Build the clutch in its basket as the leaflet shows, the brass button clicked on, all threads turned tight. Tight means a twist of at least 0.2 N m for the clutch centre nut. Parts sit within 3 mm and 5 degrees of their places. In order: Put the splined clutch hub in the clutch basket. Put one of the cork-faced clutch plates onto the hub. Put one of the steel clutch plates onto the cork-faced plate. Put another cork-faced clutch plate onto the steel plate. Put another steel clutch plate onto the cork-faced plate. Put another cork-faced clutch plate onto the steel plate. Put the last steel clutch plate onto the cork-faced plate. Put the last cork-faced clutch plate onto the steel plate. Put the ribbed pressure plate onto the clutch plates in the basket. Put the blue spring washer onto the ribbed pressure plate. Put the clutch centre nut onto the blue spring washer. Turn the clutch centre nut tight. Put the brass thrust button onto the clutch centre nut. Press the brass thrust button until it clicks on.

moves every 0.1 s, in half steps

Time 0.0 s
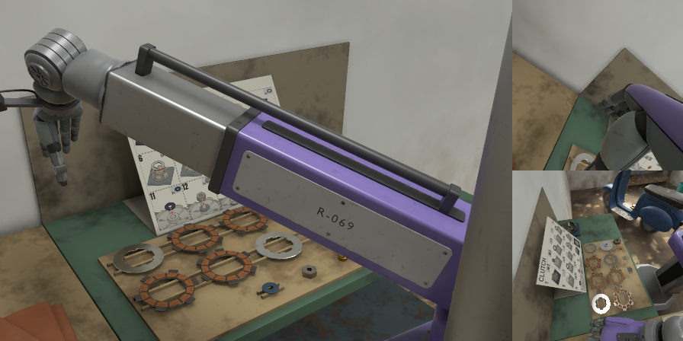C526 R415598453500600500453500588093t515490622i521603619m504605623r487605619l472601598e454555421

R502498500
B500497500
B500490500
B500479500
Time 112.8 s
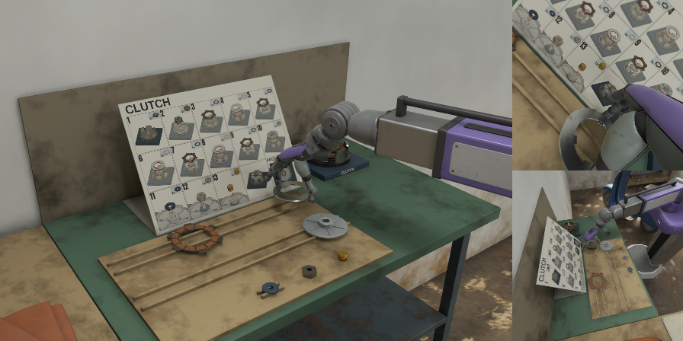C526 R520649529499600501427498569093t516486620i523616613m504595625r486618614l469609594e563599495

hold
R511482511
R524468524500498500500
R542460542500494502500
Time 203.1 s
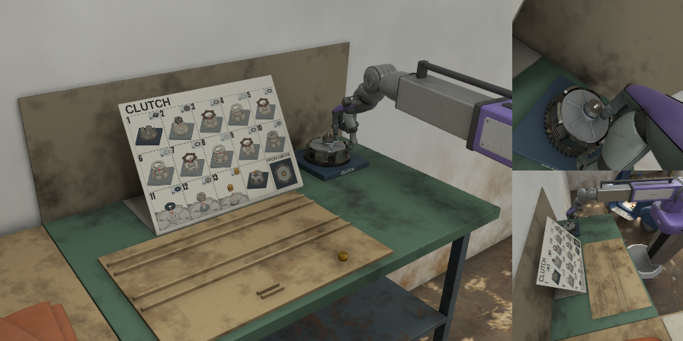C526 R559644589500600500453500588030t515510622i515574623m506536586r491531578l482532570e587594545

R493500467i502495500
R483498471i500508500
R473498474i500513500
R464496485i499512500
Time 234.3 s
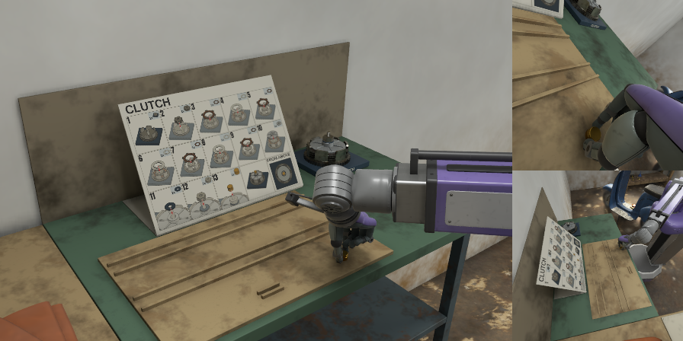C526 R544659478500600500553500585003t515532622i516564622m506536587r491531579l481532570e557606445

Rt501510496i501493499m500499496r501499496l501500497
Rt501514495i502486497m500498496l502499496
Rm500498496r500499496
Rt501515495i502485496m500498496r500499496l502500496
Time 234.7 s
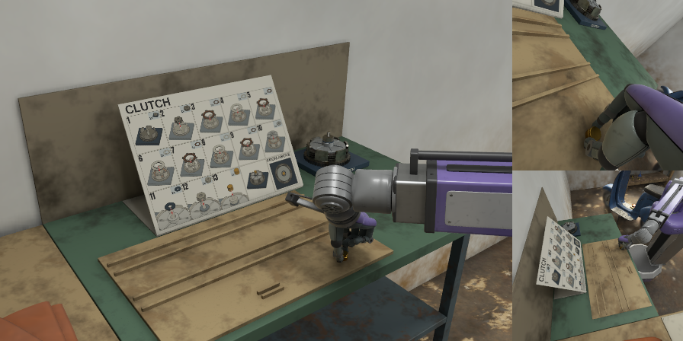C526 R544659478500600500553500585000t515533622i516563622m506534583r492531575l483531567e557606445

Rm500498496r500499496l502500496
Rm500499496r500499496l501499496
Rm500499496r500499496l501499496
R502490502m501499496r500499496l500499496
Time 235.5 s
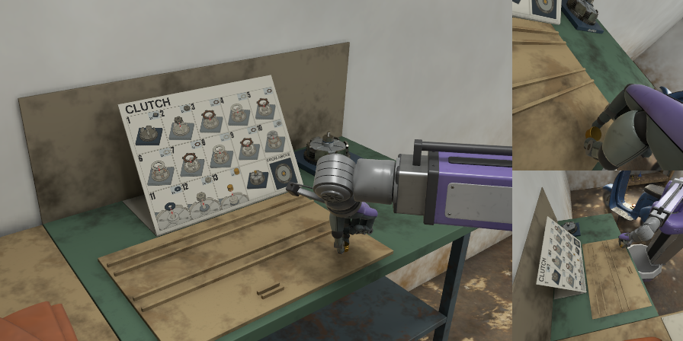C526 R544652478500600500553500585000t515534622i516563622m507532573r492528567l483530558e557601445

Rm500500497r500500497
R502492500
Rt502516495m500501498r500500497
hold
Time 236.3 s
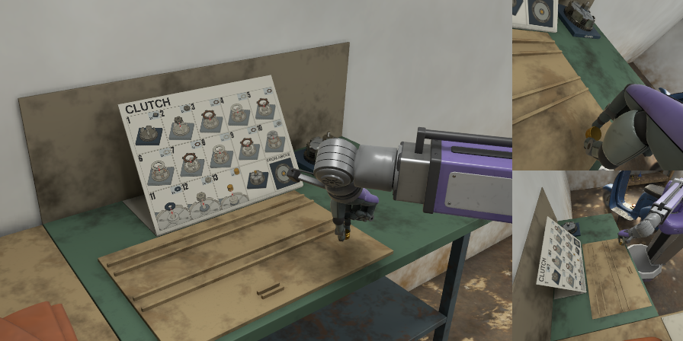C526 R545647481500600500553500585000t515534622i516563622m507532570r492528564l483531556e558596448

R513474593500492500500
R515480611500492500500
R515480617502490500500
R514480621502488500500
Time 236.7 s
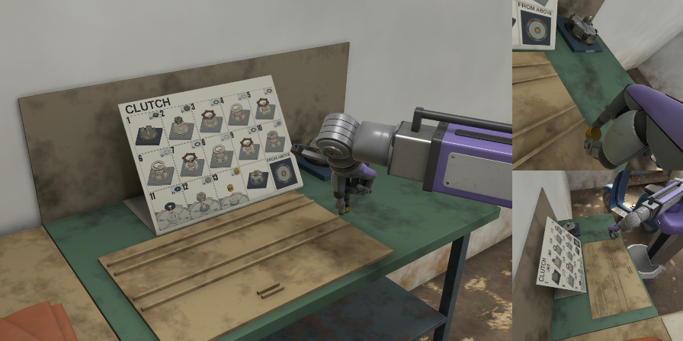C526 R547642501500600499548501588000t515534622i516563622m507532570r492528564l483531556e560592464

R516480623502488500500
R516480623502488500500
R516480621502486502500
R516478621502486502500
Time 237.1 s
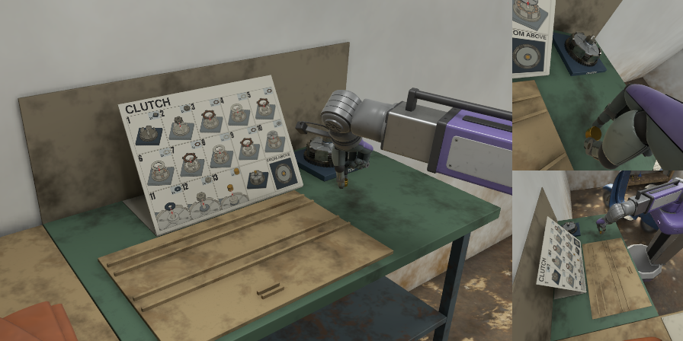C526 R550639524500600499540501591000t515534622i516563622m507532570r492528564l483531556e562589483

R516478623502486500500
R516480623502486500500
R514482621502486500500
R512484623502486502500
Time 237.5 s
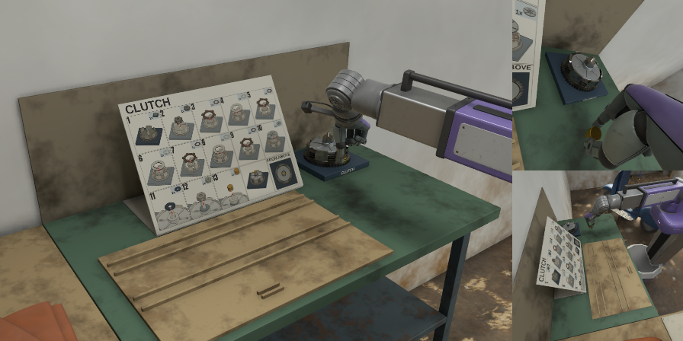C526 R552635548500600499532501595000t515534622i516563622m507532570r492528564l483531556e565586503

R508486624502486502500
R502492624502488502500
R498496623502488500500
R493502617502490500500
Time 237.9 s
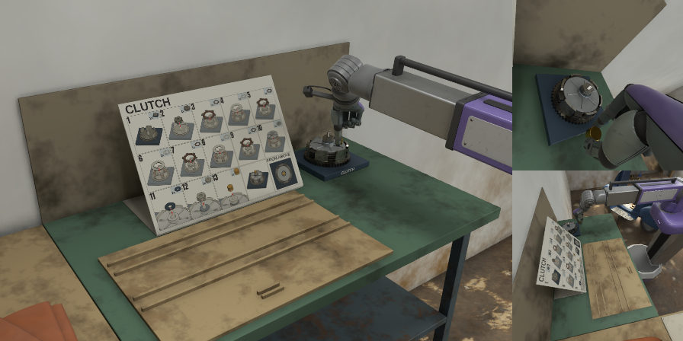C526 R553634571500600499524501597000t515534622i516563622m507532570r492528564l483531556e566585525

R491504609502490500500
R491504597502492502500
R492504581502494502500t503516494i502486497
R494504563500496502500
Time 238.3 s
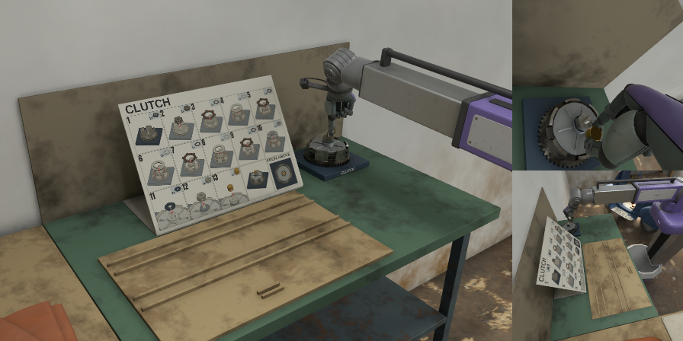C526 R551635591500600499518501598000t515534622i516563622m507532570r492528564l483531556e564586543

R496502547500496500500
R499500526
R501498510
hold
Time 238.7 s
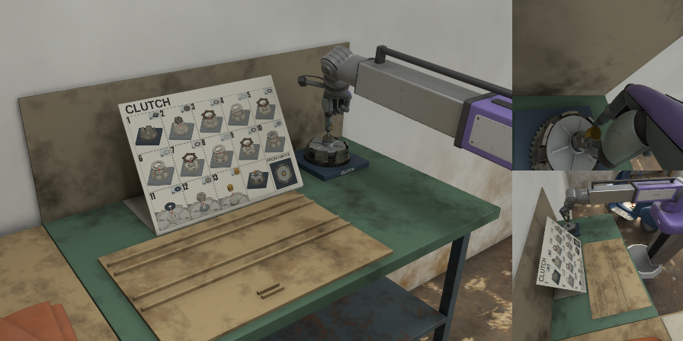C526 R550635597501600499517501599000t516534622i516563622m507532570r492528564l483531556e563586549

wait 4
R502498498
hold
hold
R504500496
R504502496
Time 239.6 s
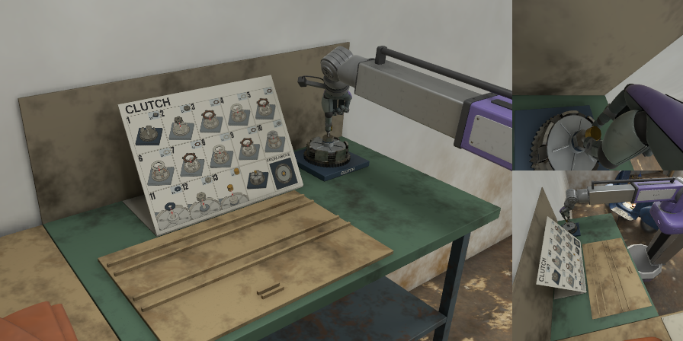C526 R550636597501600499517501599000t516534622i516563622m507532570r492528564l483531556e564586549

hold
hold
hold
hold
R504498500t500516494
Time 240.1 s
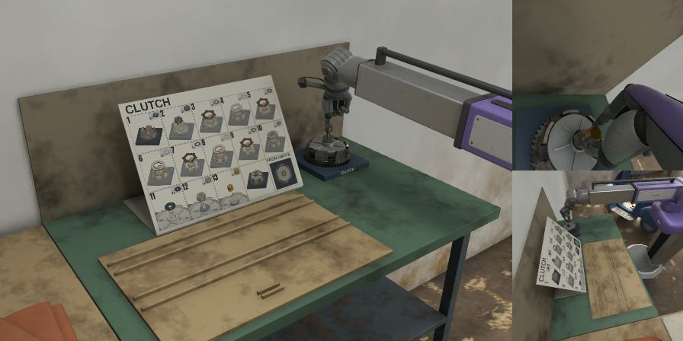C526 R550636597501600499517501599000t516534622i516563622m507532570r492528564l483531556e564587548

R504500500
R504502500
R502504500
R502504498
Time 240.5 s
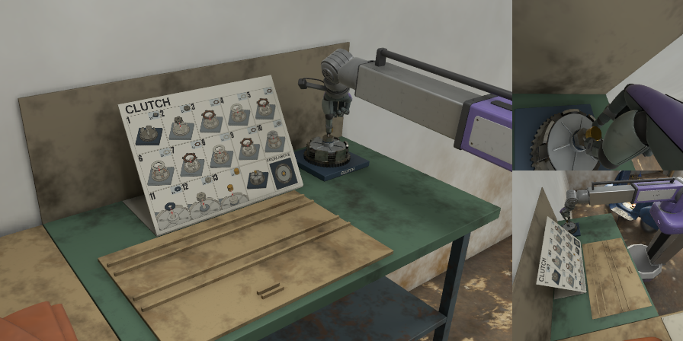C526 R550637597501600499517501599000t515534622i516563622m507532570r492528564l483531556e564587548

R502504498
hold
R502500500
hold
hold
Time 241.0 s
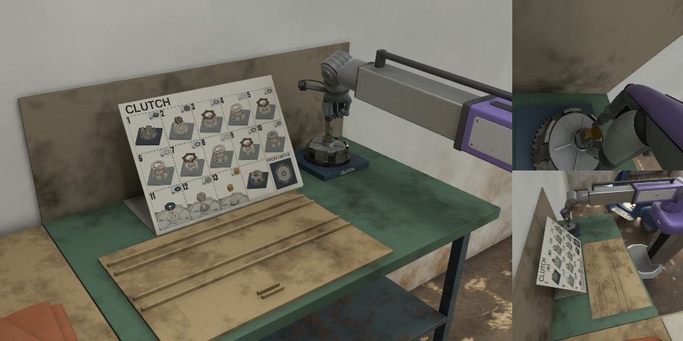C526 R550638597501600499517501599000t515534622i516563622m507532570r492528564l483531556e564588548

R504502500
R504504500
Rt503516494
R502500498
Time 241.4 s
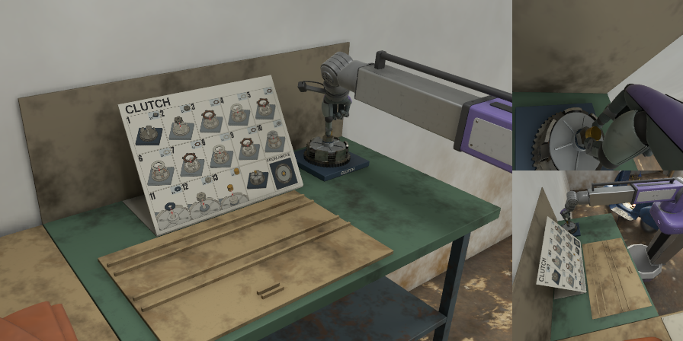C526 R550639597501600499517501599000t516534622i516563622m507532570r492528564l483531556e564589548

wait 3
Rt501508497i501493499r500500499
Rt499500500i500499500r500500501
Rt500499500i500501500r499500500
Rr500500499
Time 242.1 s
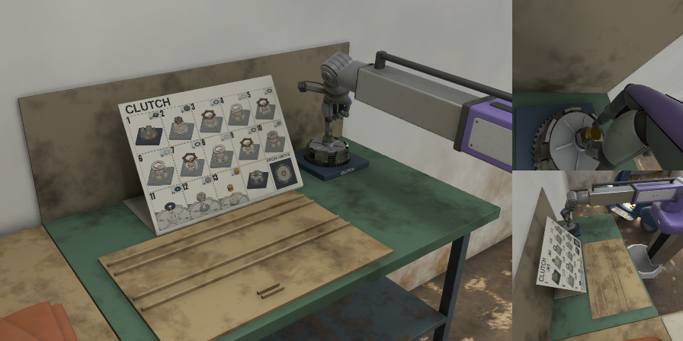C526 R550639597501600499517501599001t516533622i515564622m507532570r492528565l483531557e564589548

Rt500499500i500501500r500500499
hold
Rt500495499i499505500m500500501r500500501
Rt500492499i500509500m500500503r500501506l500500502
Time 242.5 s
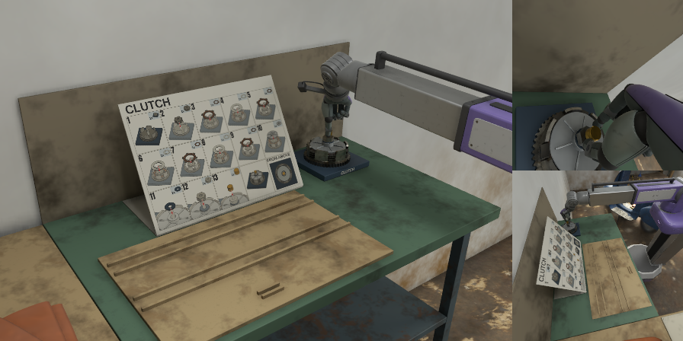C526 R550639597501600499517501599003t516531622i515566623m507532570r492528565l483531557e564589548

Rt500489500i500511500m499502510l500500509
Ri500506500m500501507r499502509l500500506
Rm499503511r499502508l500501509
Rl499501506
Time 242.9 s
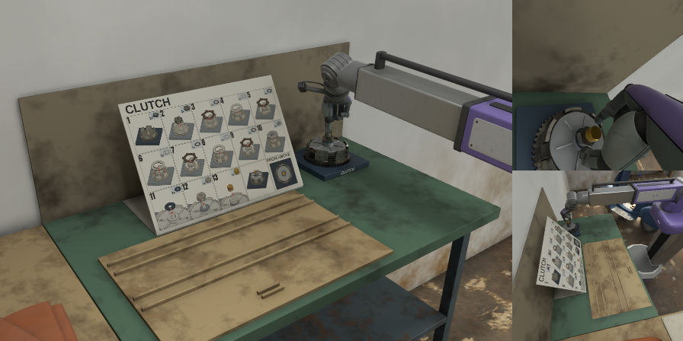C526 R550639597501600499517501599019t516521622i515575623m507534580r492530575l483531564e564589548

Rm500502507l499501506
Rm500501503l500501502
R504490500m500501502r500500501l500501502
R504478500
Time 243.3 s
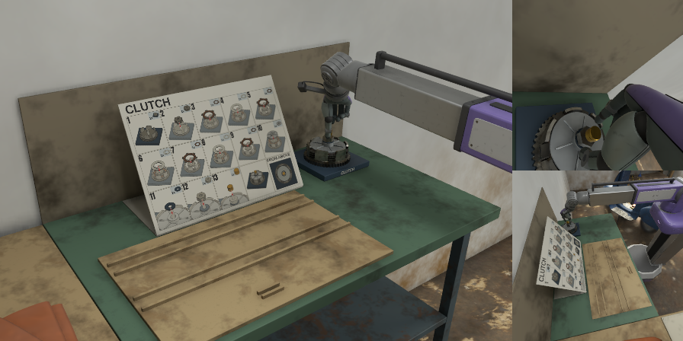C526 R550639597501600499517501599021t516520622i515575623m506536586r491531578l482532569e564589548

R501470494
R501468486
R500478476
R499488468t499500500
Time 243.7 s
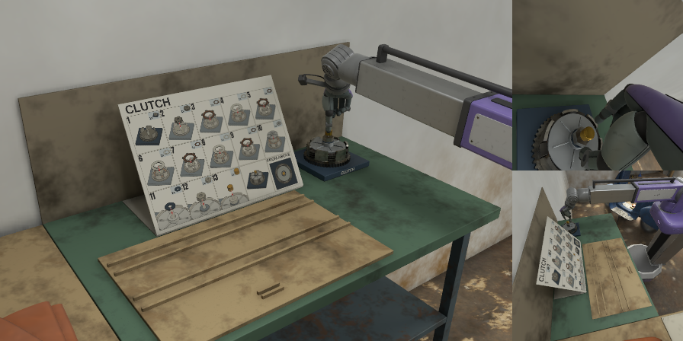C526 R550634595500600499517501599021t516520622i515575623m506536587r491531579l482532570e564585546

R499498468
R499502474502500502500
R500504482
hold
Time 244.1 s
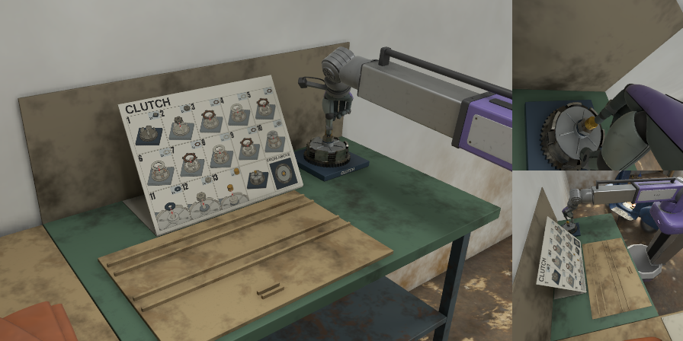C526 R549634590500600500517500599021t515520622i515575623m506536587r491531579l482532570e564585541

hold
hold
R504502500
R504504500
R502508500
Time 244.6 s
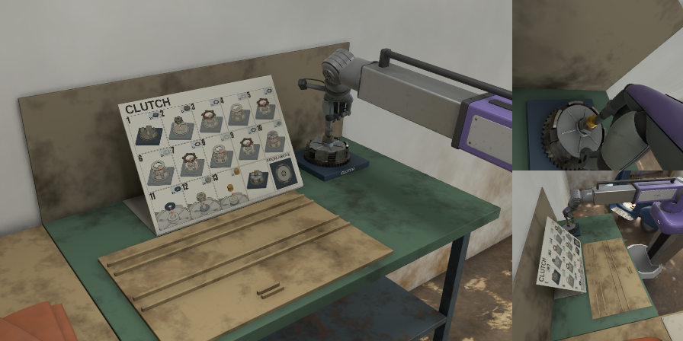C526 R549635589500600500517500599021t515520622i515575623m506536587r491531579l482532570e564586541

R502506498
R502506498
R502508498
R502510500i500499500
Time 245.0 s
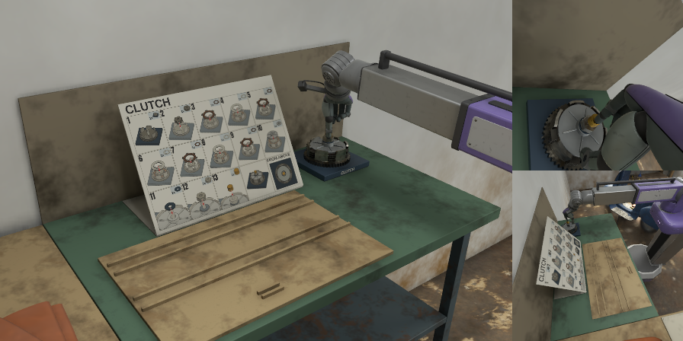C526 R549636589500600501517499599021t515520622i515576623m506536587r491531579l482532570e564587541

R502514500
R504516500
R504520500i500498500
R502522500
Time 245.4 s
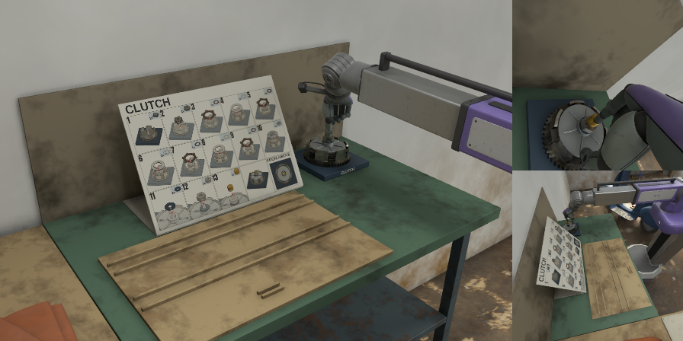C526 R549636589500600502516498599021t515520622i515576623m506536587r491531579l482532570e564588540

R502524500
hold
Ri500497500
hold
hold
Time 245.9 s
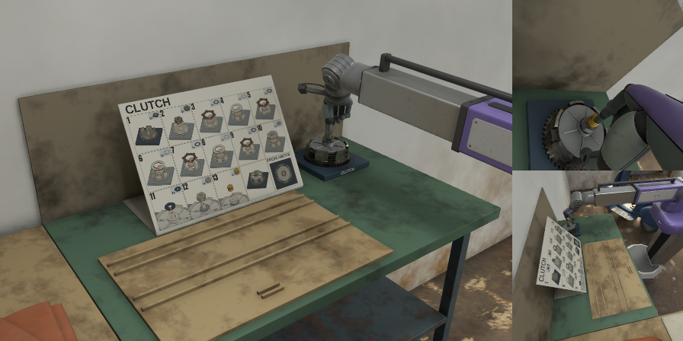C526 R549636589500600504516496599022t515520622i515576623m506536587r491531579l482532570e564589540

Ri500496500
R504516502
R504502502i501496499
R505488506i501495499
R505480514
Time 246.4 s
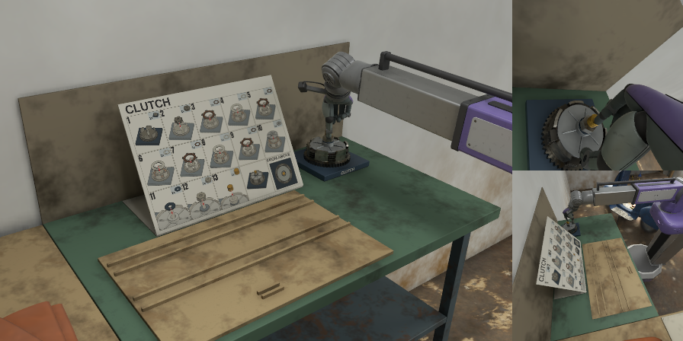C526 R549635590500600501516499599020t515520622i516572622m506536587r491531579l482532570e564587540

R506478523i500499500
R507486533i499503501
R507500533498500500500
R507516527
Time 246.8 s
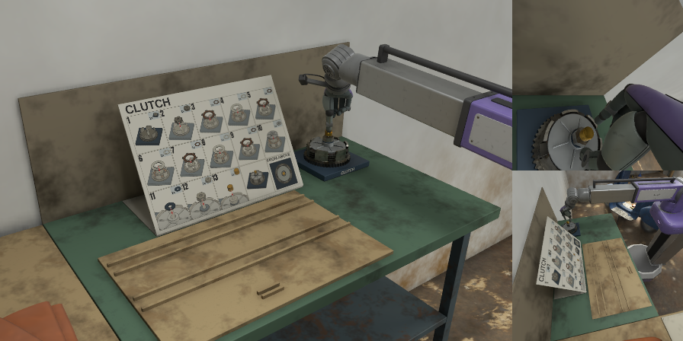C526 R550634596500600500516500599021t515520622i515575623m506536587r491531579l482532570e564585546

R506526516
R503528506
R502520500
hold
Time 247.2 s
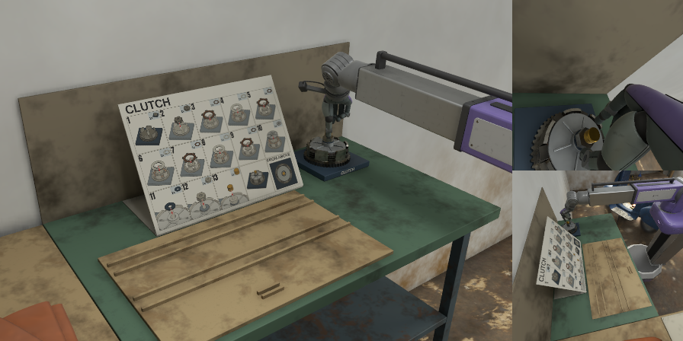C526 R550639597500600500516500599021t515520622i515575623m506536587r491531579l482532570e564589549

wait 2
Rt500501500i500498500
Rt500505500i500490499
Rt500506500i501489499
Rt500505500
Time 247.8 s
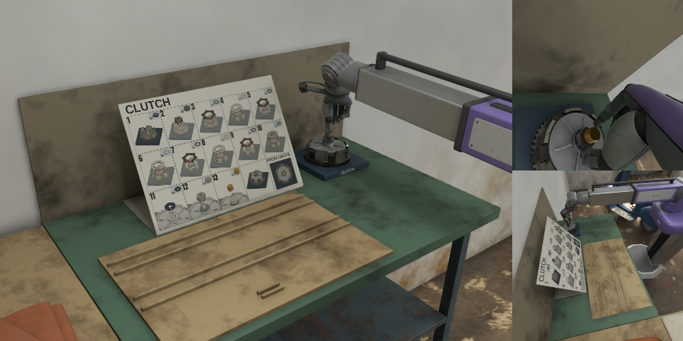C526 R550639597500600500516500599013t515524622i515567623m506536587r491531579l482532570e564590549

Rt500505500i500498500
Rt500505500
Rt500505500i500499500
Rt500505500i500497500
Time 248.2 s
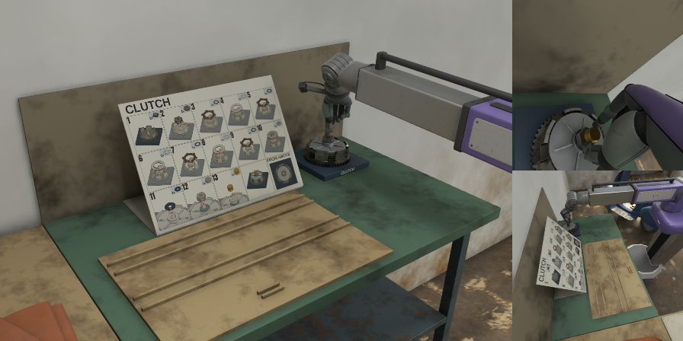C526 R550639597500600500516500599006t515529622i515565623m506536587r491531579l482532570e564590549

Rt500506499i501495499
Rt500501499i501495499
Rt501505498m500500499r500500499
Rt501511496i501490498m500498496r500499496l501499497
R502498498t502517494i502485496
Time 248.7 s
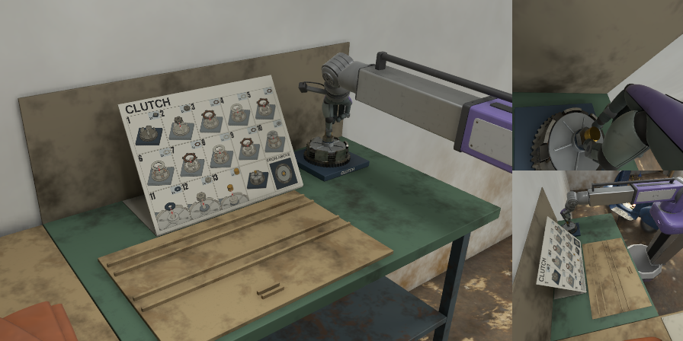C526 R550639597500600500516500599002t515532622i516562622m506535584r491531577l482532568e564590549

Rt501516495m500498496r500499496l502499496
Rm500498496r500499496l502500496
Ri502485496m500498496r500499496l502500496
Rm500499496r500499496l501499496
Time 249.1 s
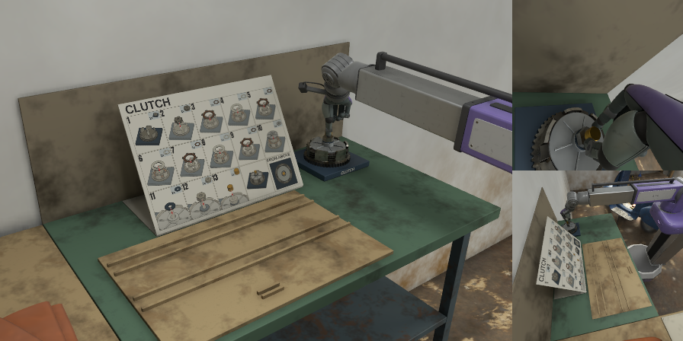C526 R550639597500600500516500599000t515533622i516562622m506533580r492529573l484531563e564590548

Rm501499496r500499496l500499496
Rm501499496r500499496l500499496
R502496500m500499496r500499496
R502494500m500499496r500499496l500500498
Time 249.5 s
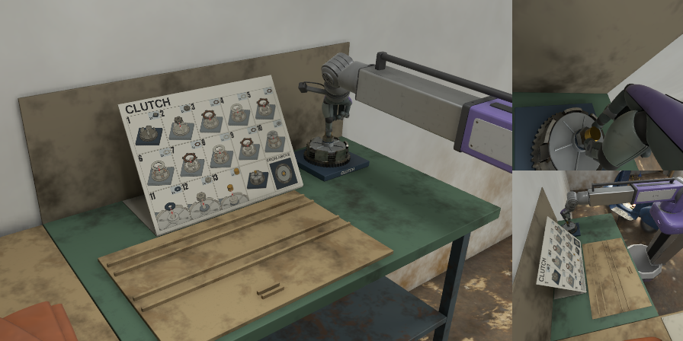C526 R550639597500600500517500599000t515533622i516562622m507532575r492528568l483530559e564590548

R502492500
R502490500m500500497r500500497l500501499
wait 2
Ri502486496m500500498r500500498
Rt501507498i501493499m500500499r500500499
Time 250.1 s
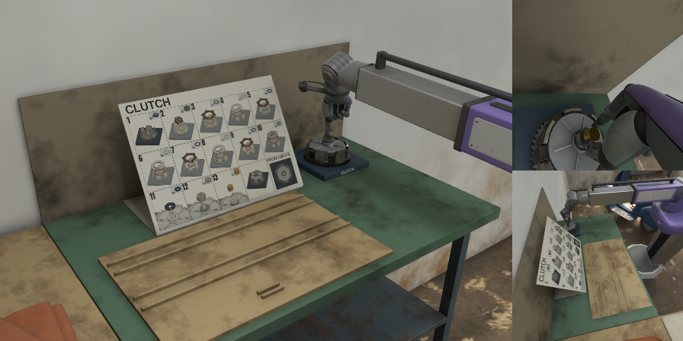C526 R550639597500600500517500599000t515532622i516562622m507532571r492528565l483531557e564589549

Rt500499500i500501500m500500501r500500501
Rr500500501
Rm500500501
R504498498t500499500i500501500
Ri500501500
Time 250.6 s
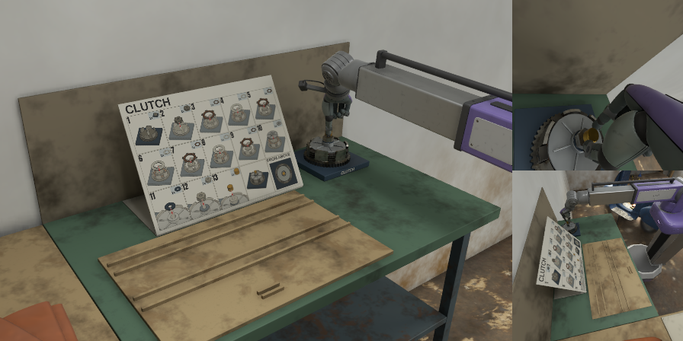C526 R550638597500600500516500599003t515530622i516563622m507532572r492528566l483531557e564589549

Rt500495500i499505501m500500502r500500501l500500501
Rt500493500i499510501m500500506r500502505l500499505
Rt500491499i499511500m499503510r500501505l500499507
Rt500491500i500510500r500500505l499501507
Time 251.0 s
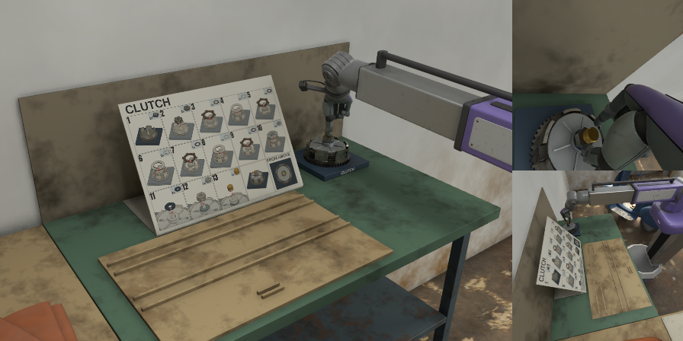C526 R551638597500600500516500599014t515523622i515572623m507533578r492529571l483530561e564589548

Rt500494500i500505500m500501505r500501503l500501505
Rm500501505r500501503
Rm500501503r499501503l500501502
Rm500501503r499501503l500501502
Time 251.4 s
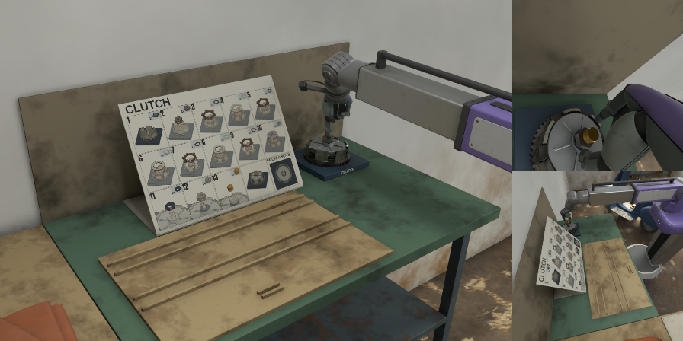C526 R551638597500600500516500599023t515518622i515577623m506535585r492530575l483531566e564589549

R502486500m500501502l500501502
R502468500r500501502l500501502
R504446496m500501501l500501502
R507428489l500500502
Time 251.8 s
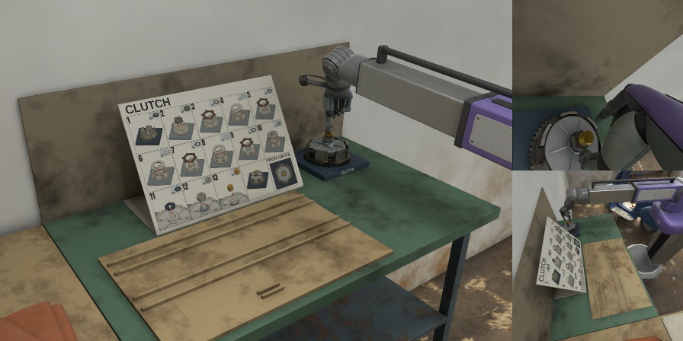C526 R551633597500600500516500599024t515517622i515577623m506536587r491531578l482532568e564585548

R516418474
R526414457
R533422447l500500501
R535430446
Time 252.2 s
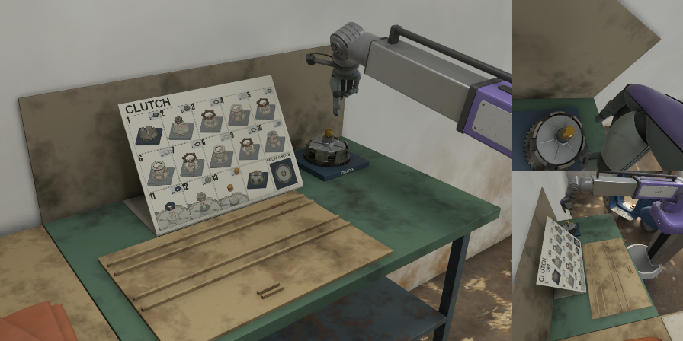C526 R554618590500600500516500599024t515517622i515577623m506536587r491531578l482532570e568572542

R532442453
R526452459
R517468472
hold
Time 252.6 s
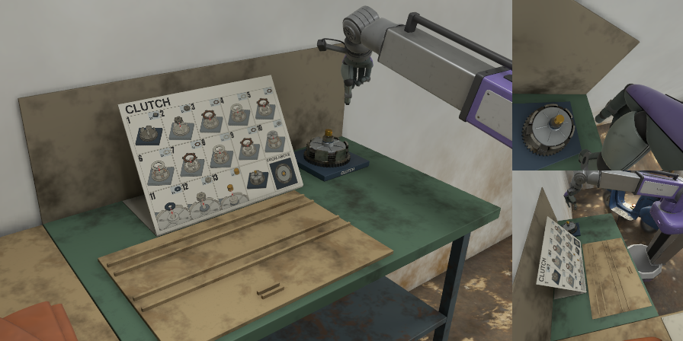C526 R559609582500600500516500599024t515517622i515577623m506536587r491531578l482532570e573564534

hold
hold
hold
hold
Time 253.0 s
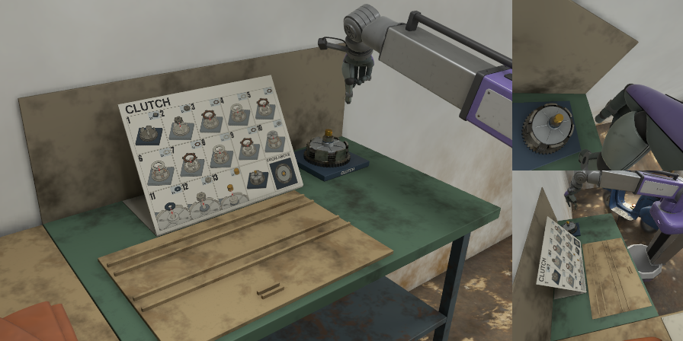C526 R559608582500600500516500599024t515517622i515577623m506536587r491531578l482532570e573563534

hold
hold
hold
hold
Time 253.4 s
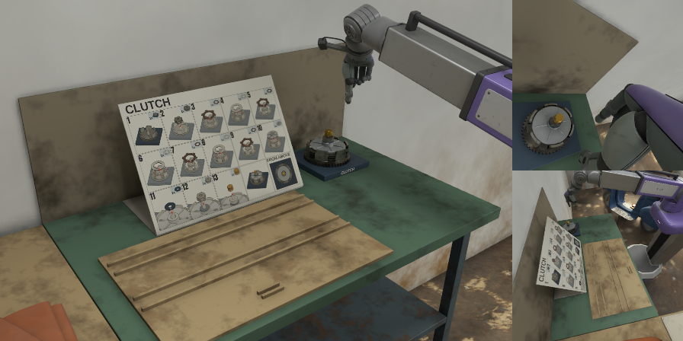C526 R559608582500600500516500599024t515517622i515577623m506536587r491531578l482532570e573563534

hold
hold
hold
hold
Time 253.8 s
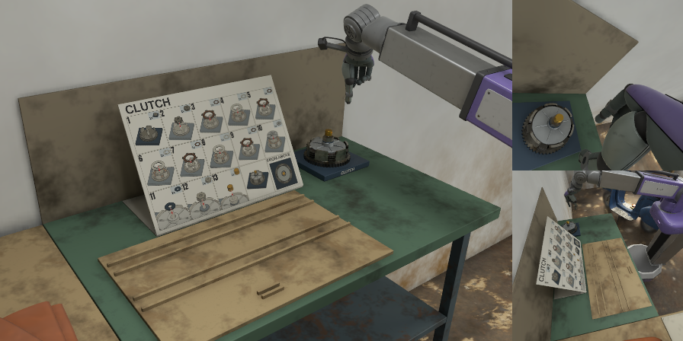C526 R559608582500600500516500599024t515517622i515577623m506536587r491531578l482532570e573563534

done
